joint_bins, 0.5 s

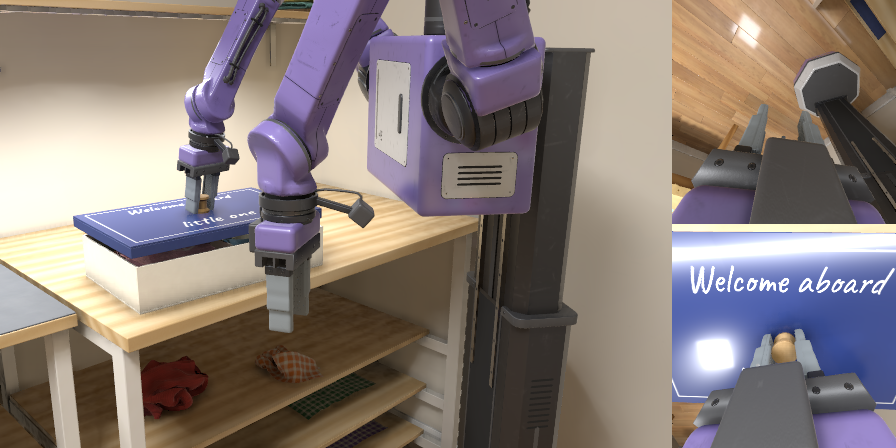R joints 151 14 1 124 -42 -30 93, 439 -300 136, 13 -14 -98, -73 -68 0, 31. L joints 161 27 2 144 -53 -35 32, 318 255 131, 0 0 -100, -46 -89 0, 45. Torso joints 773. Base. Camera 397 998 455, -17 -95 -27, -98 18 1

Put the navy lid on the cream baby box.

126 120 129 132 127 136 133 59 128 128 128 128 128 128 128 121 128 128 128 128
